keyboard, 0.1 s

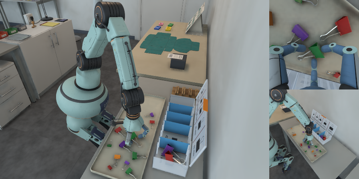R -8 708 581, 0 100 0, 37 0 93, 45, tips 0 -32 133, 26 15 133, -26 15 133. Base. Camera 714, 0 59 81, 100 0 0

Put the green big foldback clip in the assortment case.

> d1 f1 x8 thumb 0 3 0 index -1 -1 0 middle 3 -1 0
